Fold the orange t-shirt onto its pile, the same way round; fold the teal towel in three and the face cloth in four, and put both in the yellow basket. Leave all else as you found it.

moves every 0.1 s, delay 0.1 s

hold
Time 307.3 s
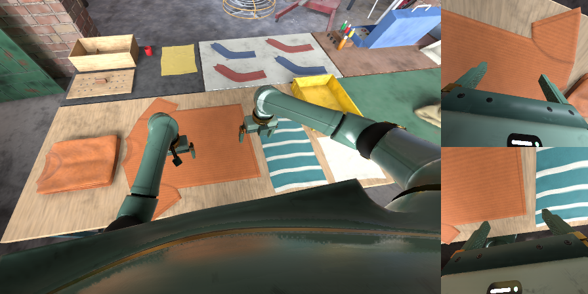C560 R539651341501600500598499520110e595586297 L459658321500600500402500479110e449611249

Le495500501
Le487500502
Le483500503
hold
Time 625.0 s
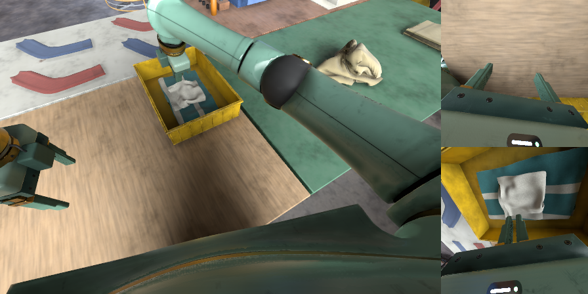C560 R467599369485595527547531417008e533557311 L421590275500600500472500596088e366542228

R502510499498500499500
R503512499497500498500
R503513498496499498500
R504513497497500498500
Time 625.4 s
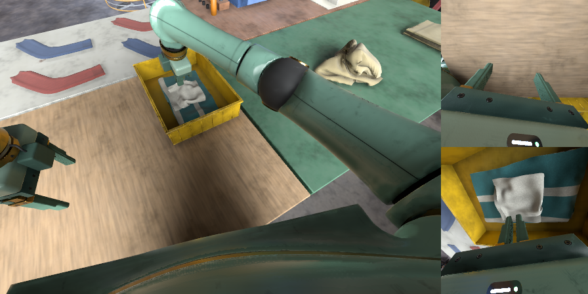C560 R468604368487596523548527416008e532557310 L421590275500600500472500596088e366542228

R504514497497500499500
R504514497497500499500
R503513497497500498500
R503513497497500498500
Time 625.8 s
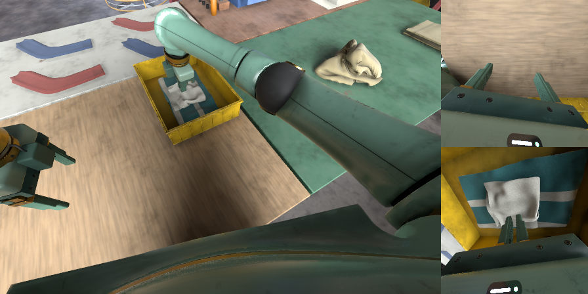C560 R470610367489598519548522415008e530559309 L421590275500600500472500596088e366542228

R503513497497500498500
R504513497496500498500
R503512497497500498500
R503510497498500499500
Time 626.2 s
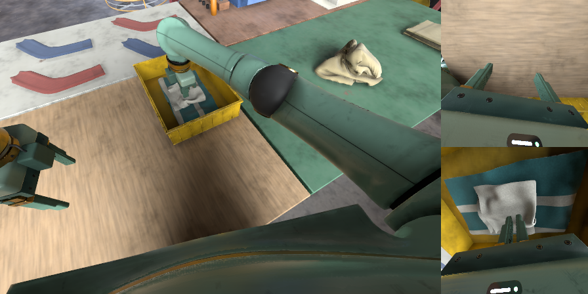C560 R471616366492599514549516414008e527559308 L421590275500600500472500596088e366542228

R502507497498500499500
R502505498
hold
hold
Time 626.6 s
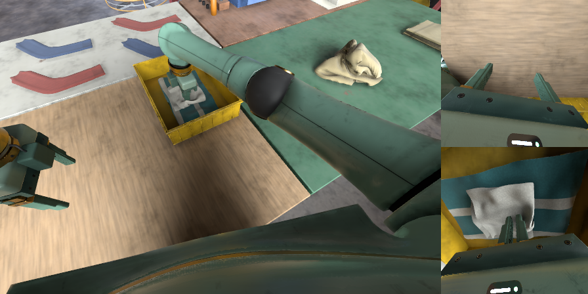C560 R471618365493599512549514414008e526559307 L421590275500600500472500596088e366542228

hold
R501501499
R501504500500500499500
R501506500
R500504500
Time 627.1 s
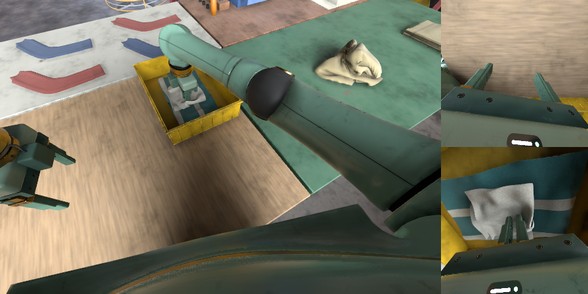C560 R472619365493599512549514414008e525559306 L421590275500600500472500596088e366542228

hold
R500501500
hold
hold
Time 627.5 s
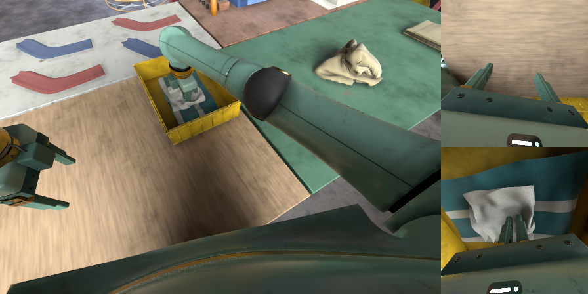C560 R472620366493599512549514414008e524559306 L421590275500600500472500596088e366542228

R501501499500500500506
R501501499499500500500
R501501499498500499509
hold
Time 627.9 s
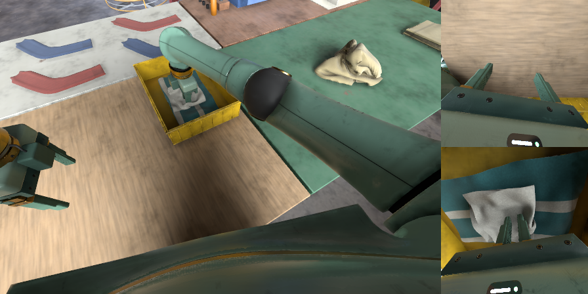C560 R472620365494599511549513414020e523558306 L421590275500600500472500596088e366542228

R501501498499500499508
R502501498498500499500
R502501498498500499508
R501501497498500499500
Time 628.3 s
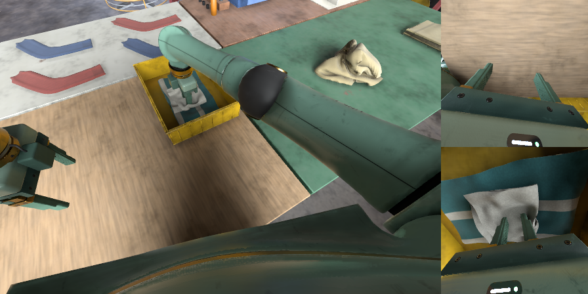C560 R472620365495599509549510414034e520555305 L421590275500600500472500596088e366542228

R501502497499500499508
R502501498499500499500
R502501498499500499507
R502501498
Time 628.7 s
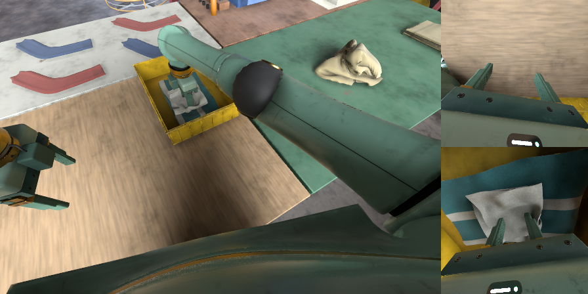C560 R472620364496600507550508414048e518554304 L421590275500600500472500596088e366542228

R502502497499500499508
hold
R501501498499500500500
hold
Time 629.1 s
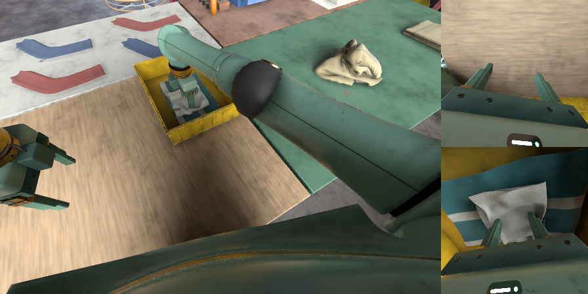C560 R473620364497600506550507413056e519554304 L421590275500600500472500596088e366542228

hold
hold
R500499500
R500495500501500501500
R500490499502500501500e521518508
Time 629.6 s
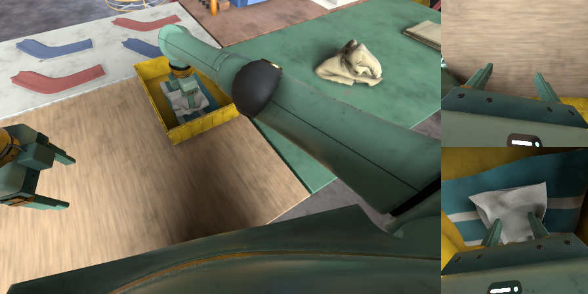C560 R473620364497600506550506413056e520555305 L421590275500600500472500596088e366542228

R501486499503500502500e522520507
R501479498504500502500e521516507
R502475497504500502500
R504472495504500503500
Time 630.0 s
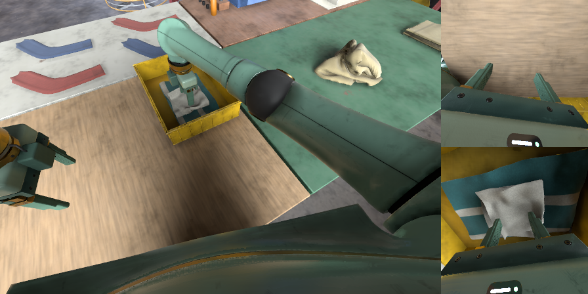C560 R473613363494599511549512414056e529562308 L421590275500600500472500596088e366542228

R504471495503500503500
R504474494503500502500
R503477494502500501500
R502483495
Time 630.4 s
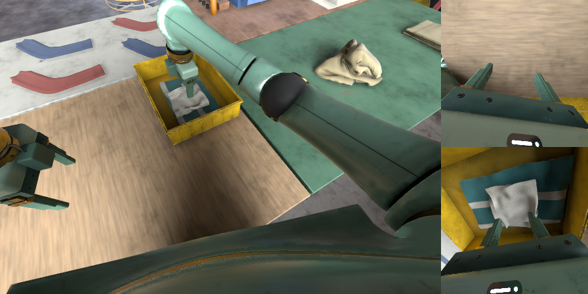C560 R474602361491598516549518415056e536564310 L421590275500600500472500596088e366542228

R502488497501500500500
R501494499
hold
R500499499
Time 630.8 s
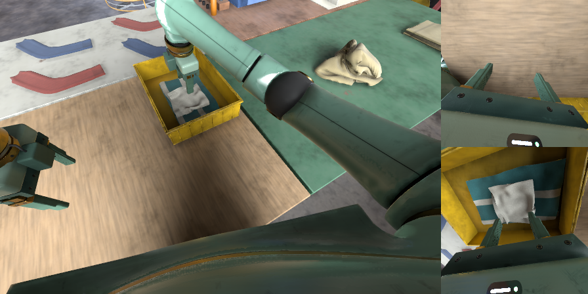C560 R475598360491598517549520415056e536564310 L421590275500600500472500596088e366542228

hold
hold
R502497498500499500500
R503494496500498500500
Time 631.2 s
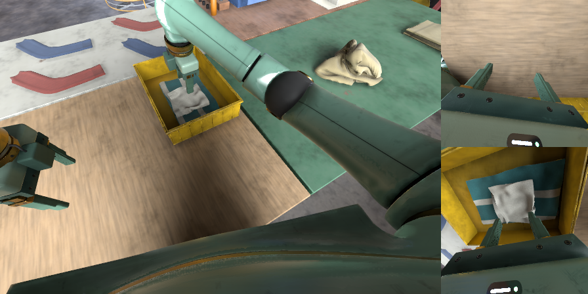C560 R475598360491598517549519415056e537564310 L421590275500600500472500596088e366542228

R506491494500496499500
R508488491499494499500
R511486489499493498500
R513485488499492498500
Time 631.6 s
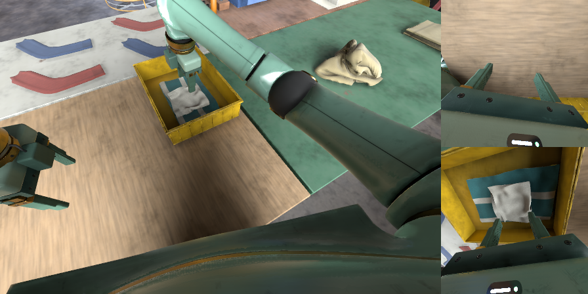C560 R477594357490598516554519418056e540564311 L421590275500600500472500596088e366542228

R515486486500491498500e519495507
R517488485499491498500e525491509
R518491484499491498500e527488509
R519494483498490497500e527488508
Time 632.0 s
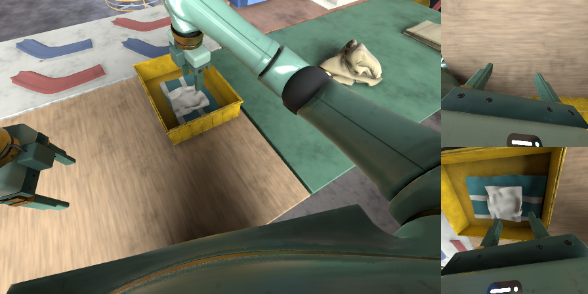C560 R484589352491599515565517426056e550561315 L421590275500600500472500596088e366542228

R520496482497488497500e528488507
R522497482497488498500e529488506
R523497483497488498500e530487504
R524498482497488498500e530485503
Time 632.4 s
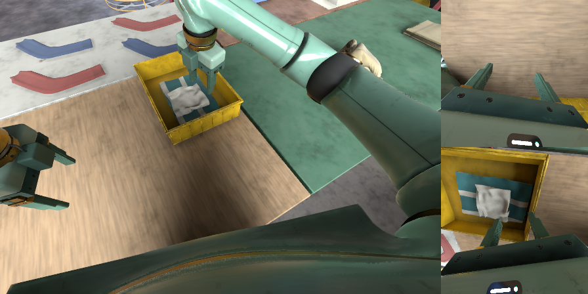C560 R492587344492599511576513437056e562557317 L421590275500600500472500596088e366542228

R526498481497488497500e531483502
R527498481497488497500e530486500
R528498481497488498500
R529498481498489498500
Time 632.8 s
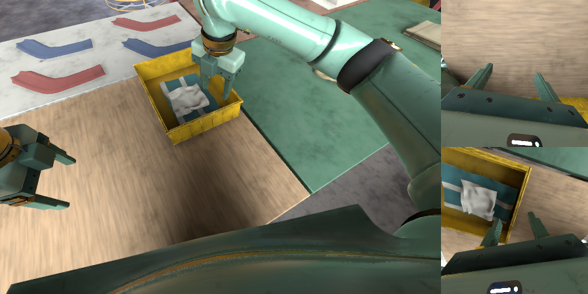C560 R502587337494600507587508451056e574552317 L421590275500600500472500596088e366542228

R531498481498489497500
R532499481497488497500e531490494
R533499480497488497500
R533499481497489498500
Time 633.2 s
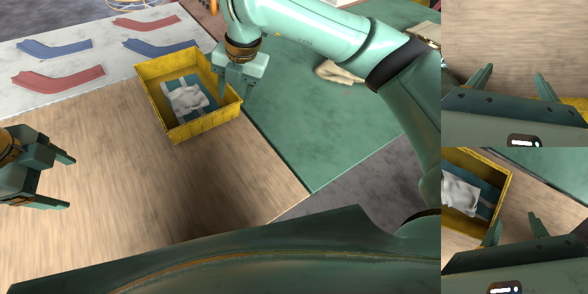C560 R515586329496600503594505466056e587549314 L421590275500600500472500596088e366542228

R530499482498490498500
R526500484498491498500
R520500488498493498500
R514500492499496499500
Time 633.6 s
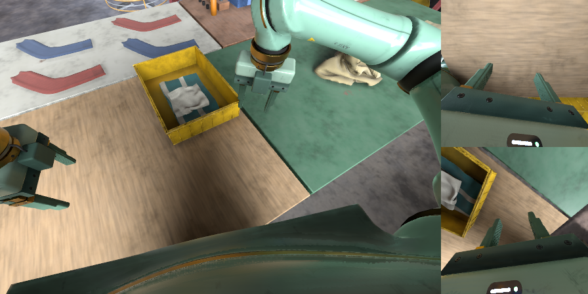C560 R527586322499600501598502479056e597549310 L421590275500600500472500596088e366542228

R508499496499498499500
R503499498
hold
hold
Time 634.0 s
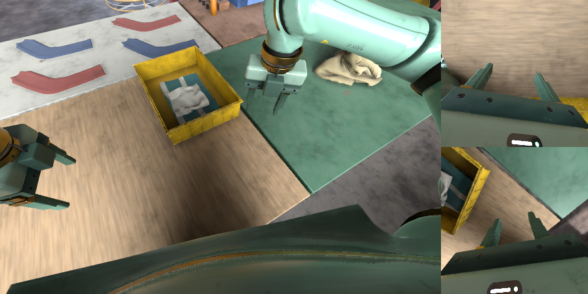C560 R529586321500600500598500481056e599548309 L421590275500600500472500596088e366542228

hold
hold
hold
hold
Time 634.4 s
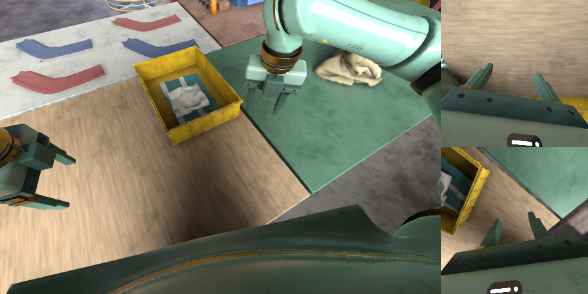C560 R529586321500600500598500481056e599548309 L421590275500600500472500596088e366542228

hold
hold
hold
hold
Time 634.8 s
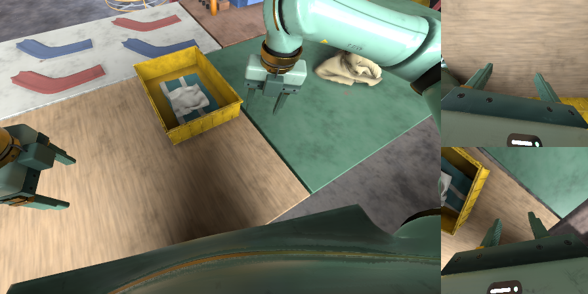C560 R529586321500600500598500481056e599548309 L421590275500600500472500596088e366542228

done
